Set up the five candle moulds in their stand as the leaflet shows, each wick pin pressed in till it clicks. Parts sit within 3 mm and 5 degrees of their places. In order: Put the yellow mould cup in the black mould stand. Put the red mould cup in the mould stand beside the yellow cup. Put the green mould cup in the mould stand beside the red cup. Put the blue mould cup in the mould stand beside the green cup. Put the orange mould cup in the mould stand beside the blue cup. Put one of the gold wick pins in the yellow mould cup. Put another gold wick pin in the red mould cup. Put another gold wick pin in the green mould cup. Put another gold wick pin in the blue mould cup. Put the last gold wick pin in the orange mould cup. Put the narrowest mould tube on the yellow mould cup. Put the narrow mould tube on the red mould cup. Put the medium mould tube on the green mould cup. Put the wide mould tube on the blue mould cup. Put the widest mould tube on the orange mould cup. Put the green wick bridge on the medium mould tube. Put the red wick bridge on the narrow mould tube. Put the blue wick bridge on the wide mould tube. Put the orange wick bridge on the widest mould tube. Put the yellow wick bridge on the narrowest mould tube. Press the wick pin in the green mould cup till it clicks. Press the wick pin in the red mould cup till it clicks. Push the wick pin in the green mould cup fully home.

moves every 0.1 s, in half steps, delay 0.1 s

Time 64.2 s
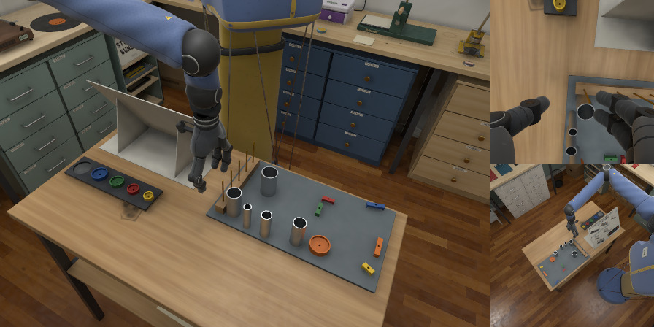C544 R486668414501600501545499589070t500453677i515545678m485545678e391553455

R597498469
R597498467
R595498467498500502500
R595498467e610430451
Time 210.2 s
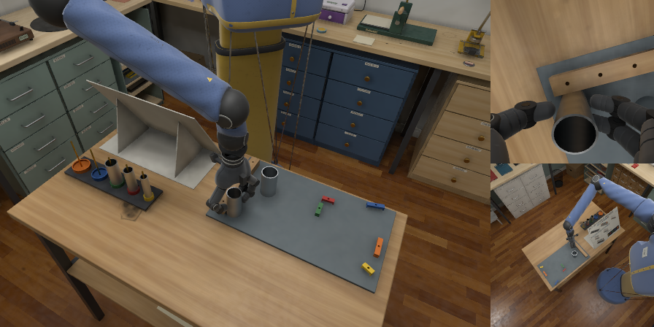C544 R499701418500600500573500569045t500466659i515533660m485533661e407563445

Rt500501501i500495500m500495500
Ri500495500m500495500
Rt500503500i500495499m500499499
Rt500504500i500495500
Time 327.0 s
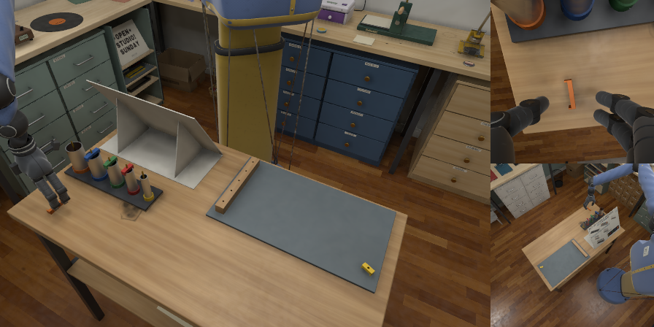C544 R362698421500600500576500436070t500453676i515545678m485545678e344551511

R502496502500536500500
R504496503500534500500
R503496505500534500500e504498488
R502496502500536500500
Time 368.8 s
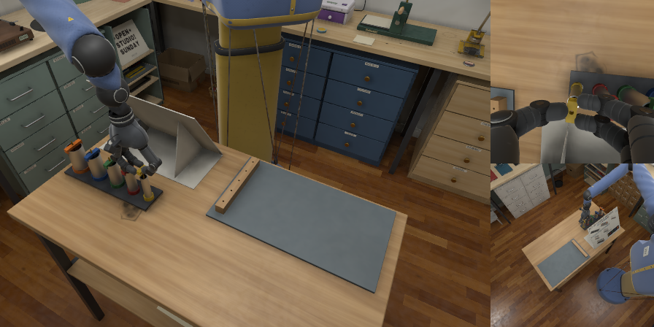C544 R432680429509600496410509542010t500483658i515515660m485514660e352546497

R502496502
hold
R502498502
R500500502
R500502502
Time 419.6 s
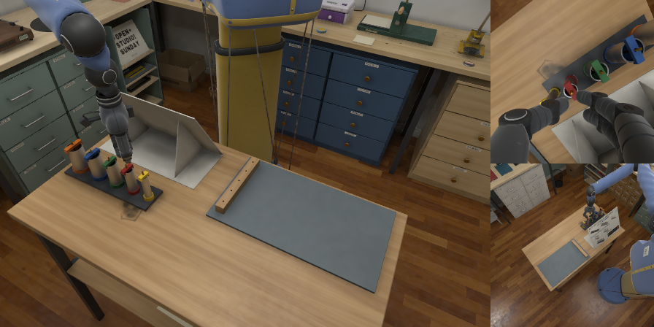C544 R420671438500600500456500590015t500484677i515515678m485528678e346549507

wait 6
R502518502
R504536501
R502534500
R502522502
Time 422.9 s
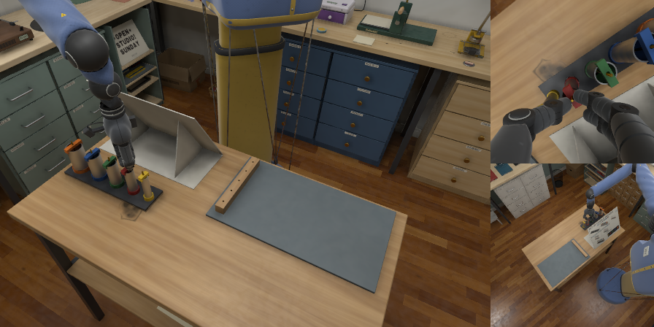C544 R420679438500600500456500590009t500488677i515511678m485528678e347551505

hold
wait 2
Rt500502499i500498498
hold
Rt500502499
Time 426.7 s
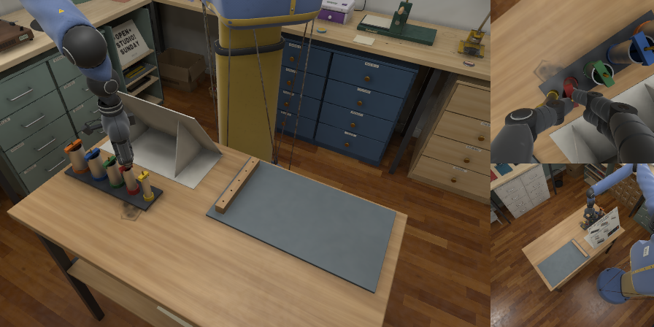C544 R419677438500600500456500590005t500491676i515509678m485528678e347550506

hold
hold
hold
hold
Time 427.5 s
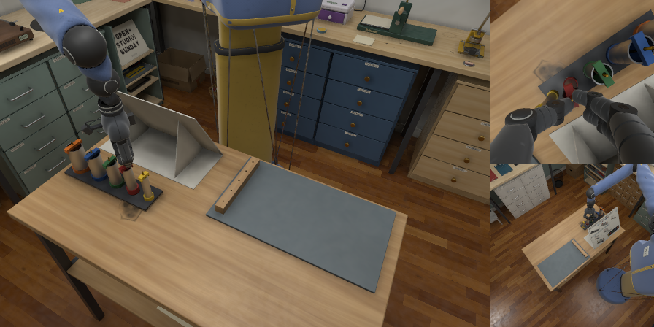C544 R419677438500600500456500590005t500491676i515509678m485528678e346550506

hold
hold
hold
hold
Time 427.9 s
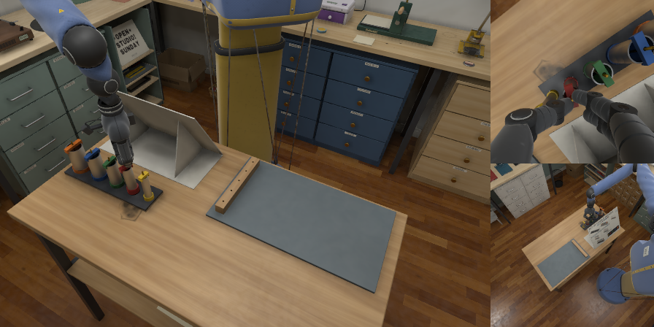C544 R419677438500600500456500590005t500491676i515509678m485528678e346550506

hold
R502498502
R502500502
R502502502
hold
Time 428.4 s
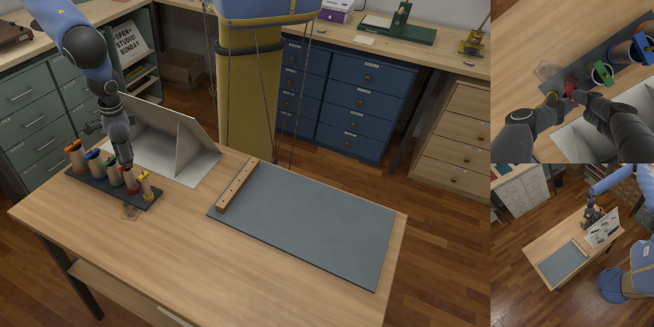C544 R419677438500600500456500590005t500491676i515509678m485528678e347550506

R504500503
R506500501
R506500501
hold
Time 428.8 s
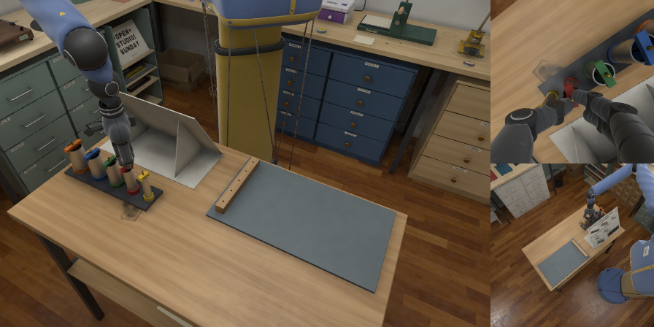C544 R420679438500600500456500590005t500491676i515509678m485528678e347550506

R504498503
hold
hold
hold
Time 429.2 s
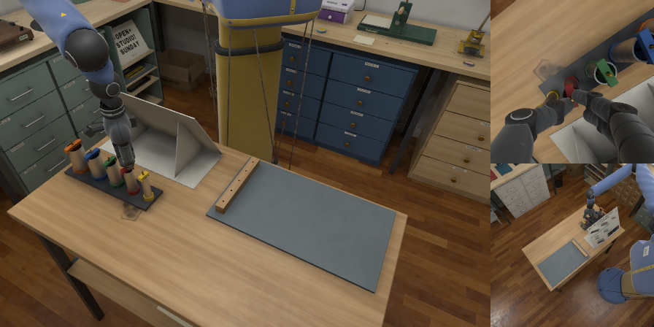C544 R420679438500600500456500590005t500491676i515509678m485528678e347551505

R501496504500488500500
R499496504500478500500
R499496504500484500500
hold
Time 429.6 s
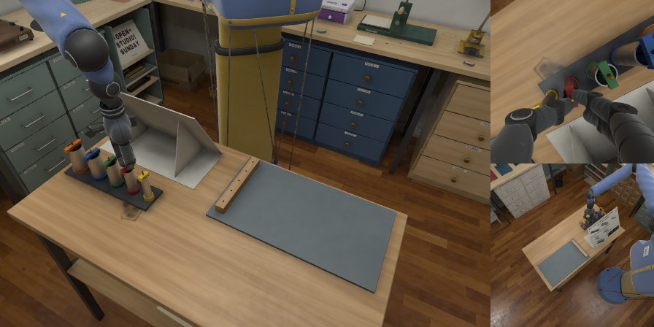C544 R420679438500600500449500586005t500491676i515509678m485528678e347551505

hold
Rt500496500i500499500
Rt500494501i500499500
Rt500492501i500499500
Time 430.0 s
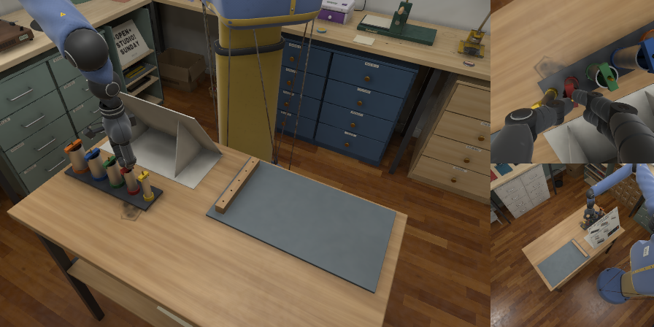C544 R420679438500600500447500585006t500490676i515509678m485528678e347551505

Ri500500499
R502498502t500499500i500501500
Rt500504499i500501500
Rt500505499
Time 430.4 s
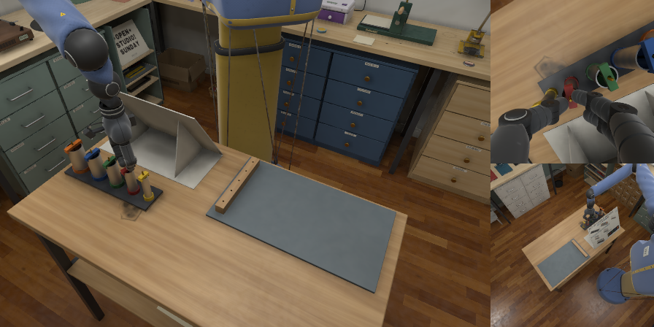C544 R420679438500600500447500585013t500483677i515508677m485528678e347551505

Ri500501500
Rt500502500
hold
hold
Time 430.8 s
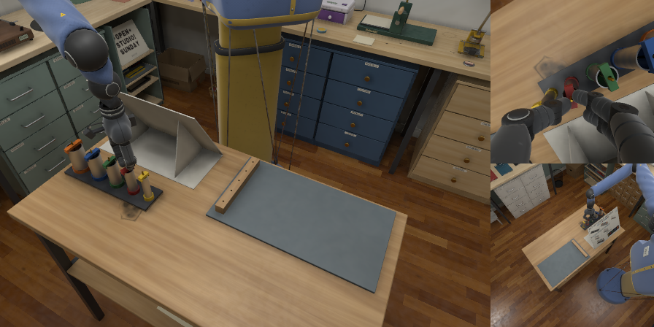C544 R420679438500600500447500585009t500487676i515509678m485528678e347551505

hold
R502498502
R502500502500498500500
R501500504500488500500
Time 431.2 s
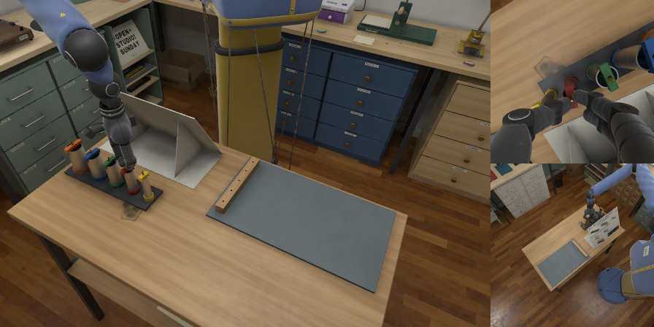C544 R420679438500600500447500585009t500488677i515510678m485528678e347551505

R501498504500478500500
R499498504500474500500t500501500
R499498506500476500500i500501501e498494502
R501496504498486500500
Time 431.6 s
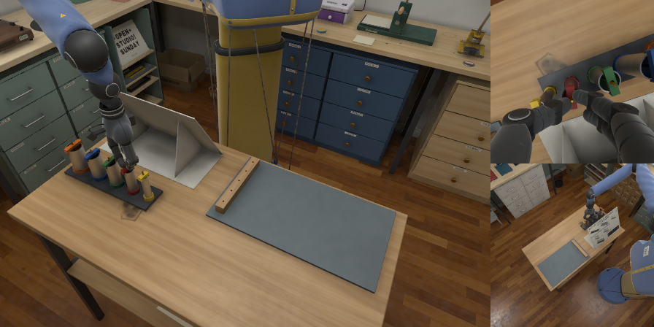C544 R420679438500600500435500576009t500488677i515510678m485528678e347551505

R502496502498494500500
Rt500501499
Ri500499500
Ri500499499
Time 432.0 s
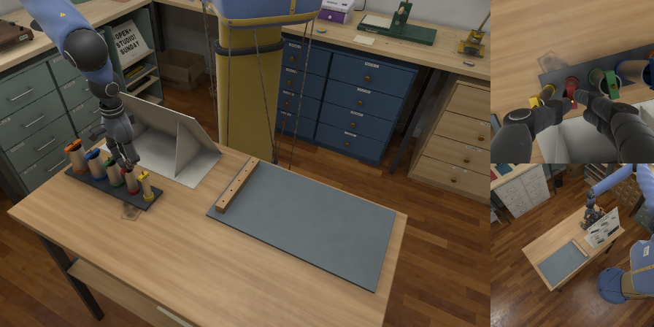C544 R419679438500600500430500571009t500488676i515511678m485528678e347550506

R502498502500492500500
R501498504500484500500t500500501i500499498
R499498504500480500500t500499501
R499498504500480500500i500498499
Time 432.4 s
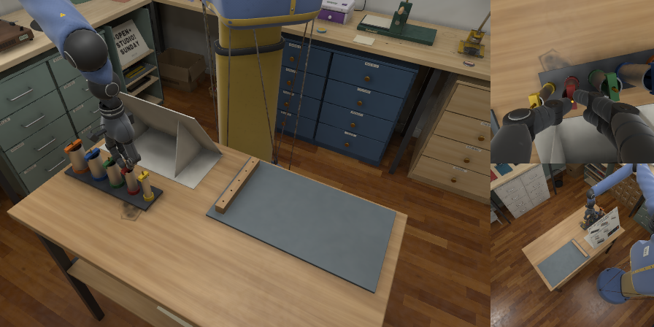C544 R419679439500600500424500566009t500488676i515510677m485528678e347550506

Rt500499501i500499501
Ri500499502
Rt500499500i500499502
R502498502i500500502
R502498502500498500500t500501499i500502502
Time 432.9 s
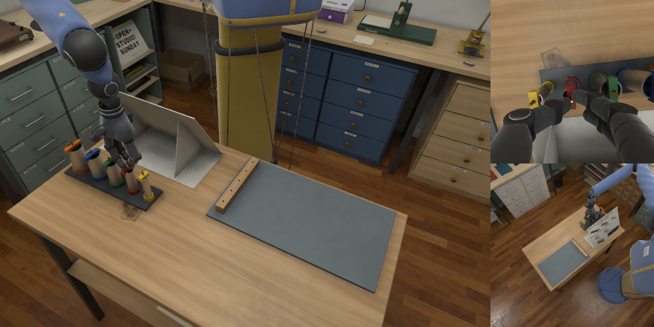C544 R419679439500600500420500560009t500487677i515509678m485528678e347550506

R502500502500490500500t500502498i500504501
R499500504500484500500t500503498i500505500
R499498504500486500500t500503498i500506499
Rt500502500
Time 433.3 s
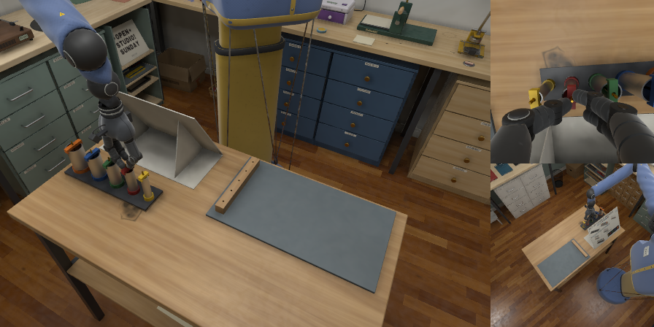C544 R419679439500600500416500554009t500488676i515510679m485528678e346550506

R502494502t500501501i500502499
Rt500499502i500498500
R501494504t500498501i500496500
hold
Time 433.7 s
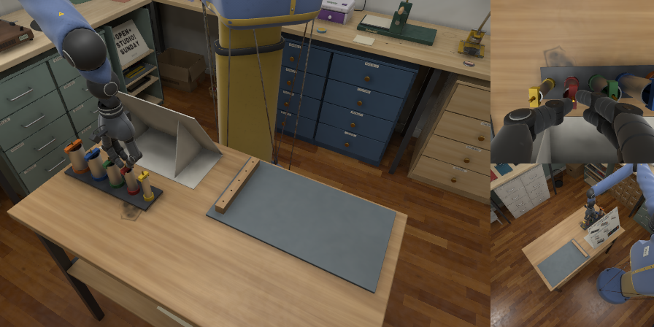C544 R419679439501600500415500552009t500490676i515514678m485528678e346550507

R502496502
hold
hold
R502500502
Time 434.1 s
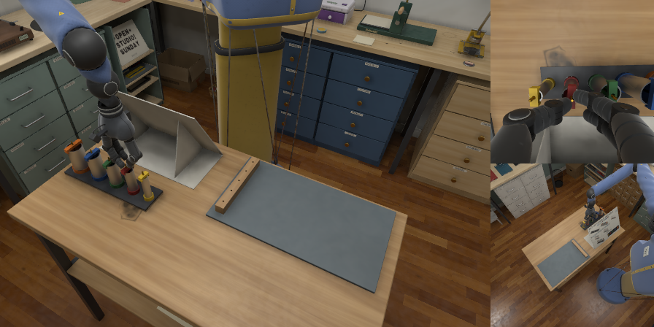C544 R419679439501600500415500552009t500488677i515510678m485528678e346550507

R502502502500498500500
R501500504500488500500
R499498504500480502500
R499498504500476502500
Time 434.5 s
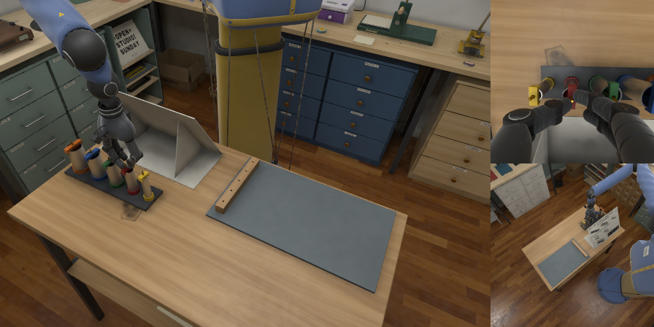C544 R419679439500600500412500547009t500488677i515510678m485528678e346550507

R499498504500476500500i500499501
R499496504500486500500
R501496504500494500500i500498501
R502496502
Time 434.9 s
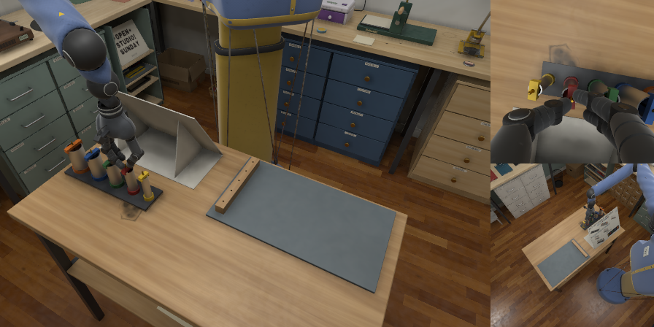C544 R418679439500600500406500534009t500488677i515510679m485528678e346550507

R502494502t500501500i500499500
Ri500500499
Ri500501498
Ri500503498
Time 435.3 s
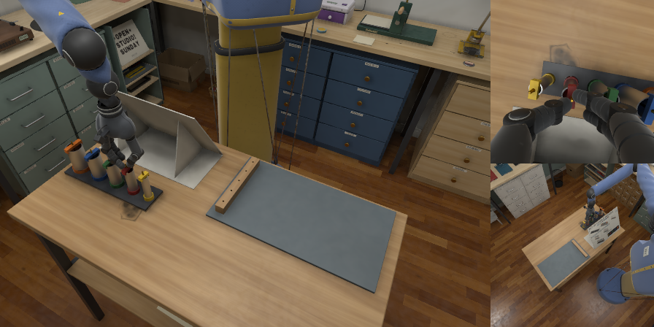C544 R418679439500600500406500534009t500488677i515509679m485528678e346550507

Rt500501499i500503498
Ri500501500
R502498502t500500499i500499501
R502502502500502500500t500499500
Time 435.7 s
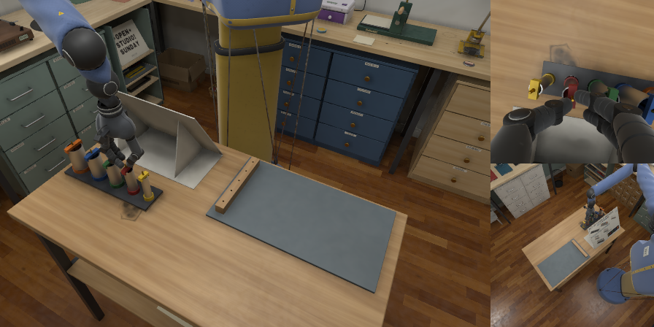C544 R418679439500600500406500534009t500489676i515512677m485528678e346550507

R502502502500510500500
R504498503500516500500
R502496502500512500500t500499501i500499500
R502496502t500499502
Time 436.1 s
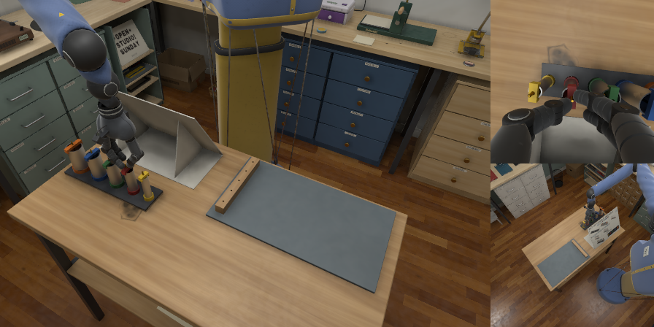C544 R419679439500600500409500541009t500488676i515511678m485528678e346550506

R501494504t500499502
R501492504t500499502
R502494502
Rt500500499
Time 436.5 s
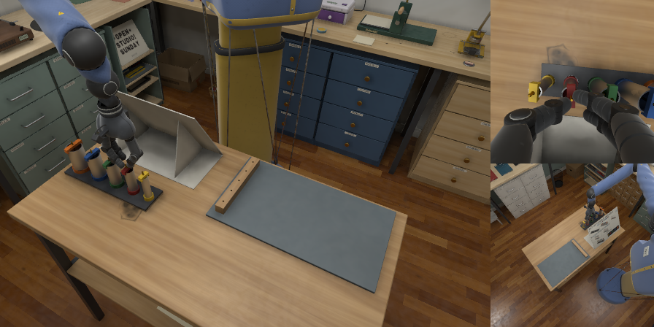C544 R418679439500600500409500542010t500487678i515510678m485528678e346550507

Rt500501498
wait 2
R502498502
R502502502498502500500
R504502503500512500500
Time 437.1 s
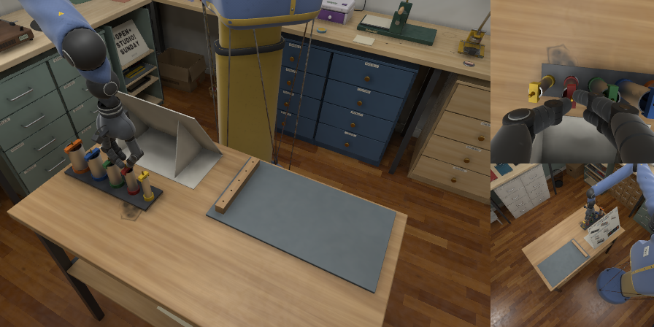C544 R419679439500600500409500542009t500488677i515510678m485528678e346550507

R504498503500520500500
R504498503500524500500i500501500
R504498503500524500500i500501501
R502496500500516500500t500500501
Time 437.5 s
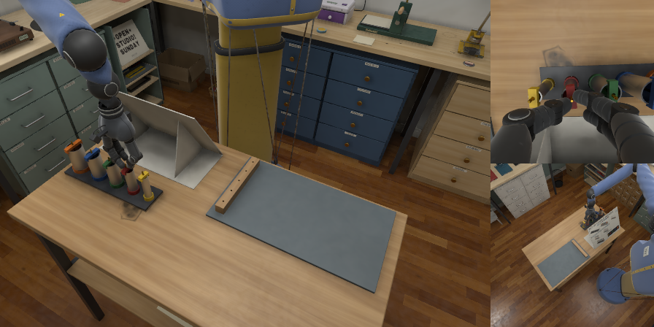C544 R419679439500600500417500555009t500488676i515510678m485528678e346550506

R502494502
R502494502
R502492502i500499499
hold
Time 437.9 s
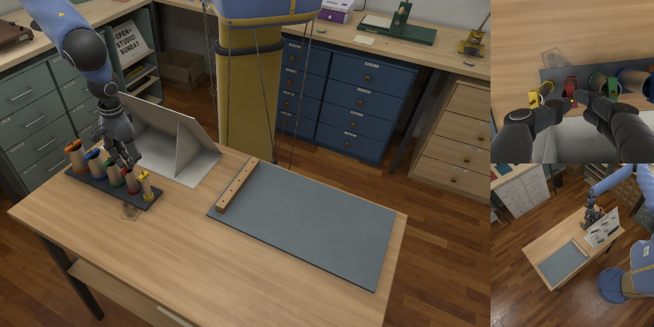C544 R419679439500600500419500559010t500488677i515511679m485528678e346550506

Rt500500499
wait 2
R502500502
R502504502
hold
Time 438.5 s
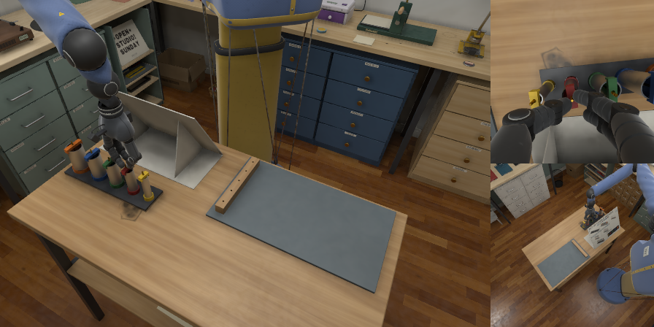C544 R419679438500600500419500559009t500488676i515510678m485528678e346550506

R501500504500502500500
R501500504500508500500
R504498503500514500500i500501501
Rt500500501
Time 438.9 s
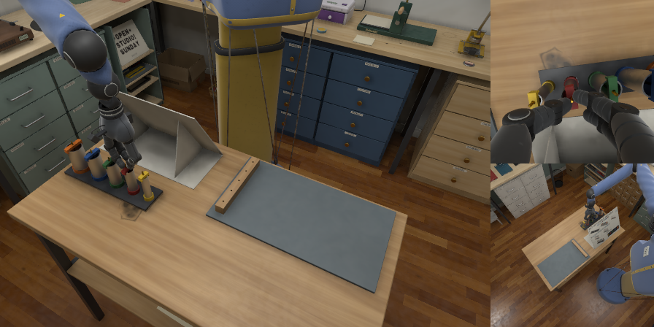C544 R419680439500600500422500562009t500488676i515510678m485528678e347550506

Ri500501502
hold
hold
R502500502500510500500
R502500502500518500500
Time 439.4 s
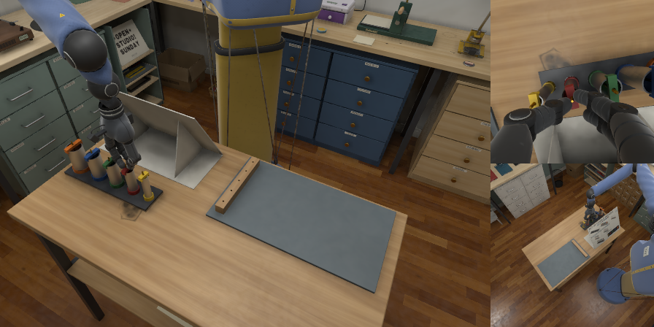C544 R419680438500600500424500564009t500488677i515511679m485528678e347551506

R502500502500514500500
hold
hold
R502496502
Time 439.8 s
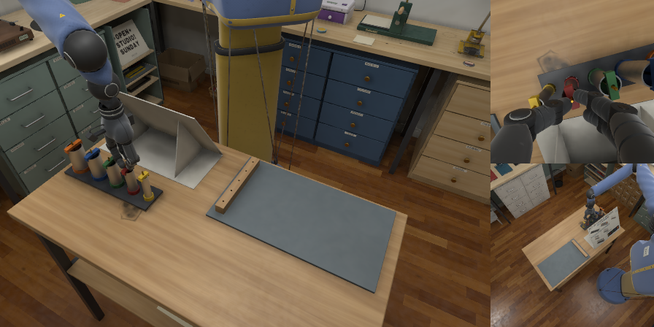C544 R419680438501600500430500571009t500488677i515510679m485528678e347551506

R502490502
R501482504
R501470504t500500499i500499498
R504454503
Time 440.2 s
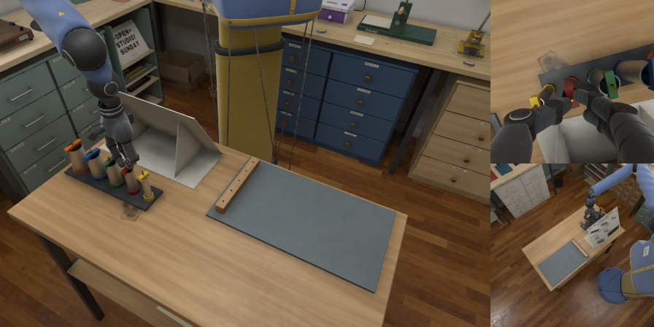C544 R419678438501600500430500571009t500488677i515511680m485528678e346550507

R504448503
R502466502
R502488502i500501500
hold
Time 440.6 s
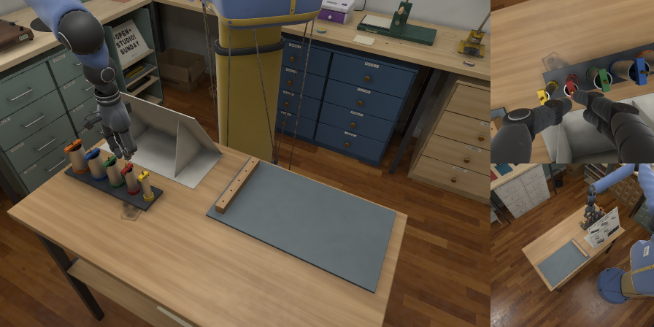C544 R419669439501600500430500571009t500488676i515510678m485528678e345549509

hold
R500500500500486502500t500485500i500518500m500514495
R498502500500472502500t500478492i500524482m500506482e498496498
R496506499500466500500t500479485
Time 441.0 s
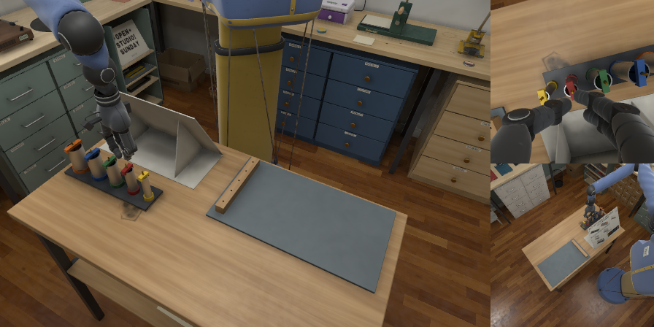C544 R419670438500600500427500568014t500485676i515513678m485530677e346549508

R496508497498468500500t500487483m500496488
R498514500500474500500t500498489i500498495m500492496
R498518500500482500500i500494499m500489499
R500524500500490500500t500503499i500489500m500495500
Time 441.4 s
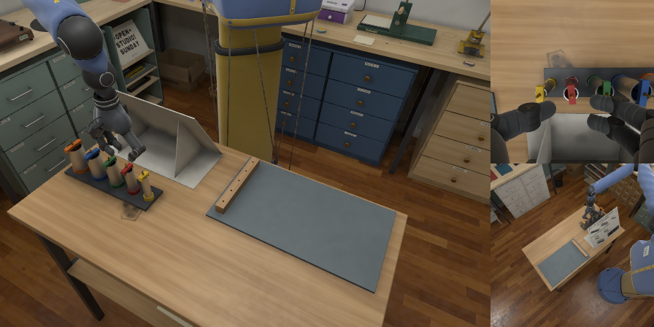C544 R418673437500600500413500549043t500467660i515532660m485531660e346549508

R502524502t500506500i500495500m500495500
R501512504t500507500i500495500
Rt500504500i500498500m500497500
R502496502t500503500
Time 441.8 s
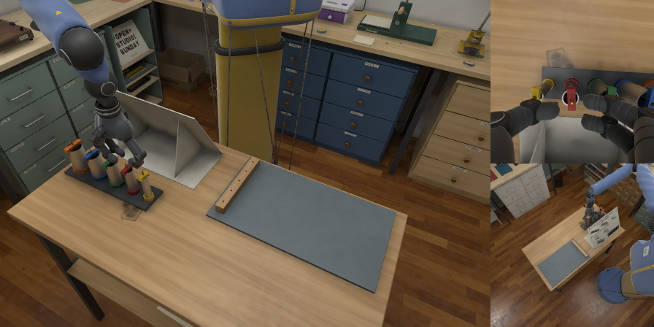C544 R418678437500600501411500545028t500473659i515523660m485523660e347550506

Rt500499500m500500501
Rt500507504i500493503m500493503
Rt500509505i500493502
Rt500509505i500493502m500493502
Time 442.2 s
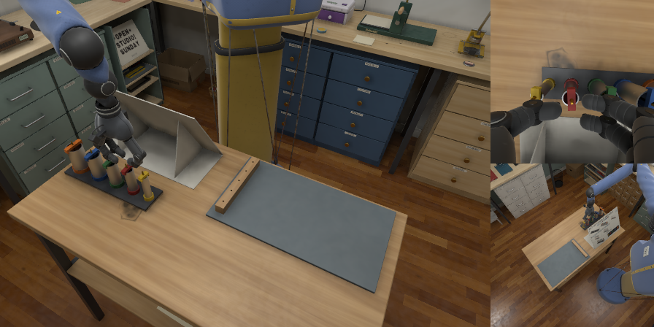C544 R418678437500600501411500545024t500475660i515521661m485521661e347550506

Rt500511502i500493502m500493502
Rt500509501i500493502m500493502
Rt500506501i500493502m500493502
Rt500502502i500493502m500494502
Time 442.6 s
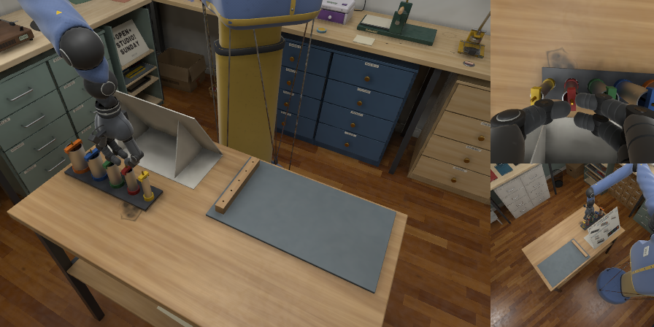C544 R418678437500600501411500545002t500488664i515512664m485512664e347550506

Rt500500502i500497502m500497502
Rt500500502i500500503m500500503
Rt500500502i500502504m500502504
Rt500499501i500503504m500503504
Rt500499501i500503504m500503504
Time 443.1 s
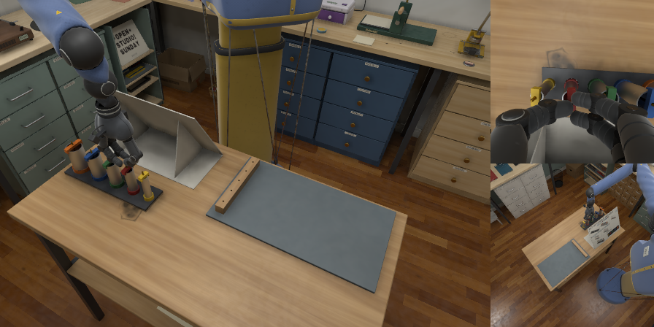C544 R418678437500600501411500545000t500490668i515509669m485509669e347550506

Ri500504504m500504504
Rt500498501i500504504m500504504
Rt500496503i500504504m500504504
Rt500495504i500504503m500504503
Rt500494505i500504503m500504503
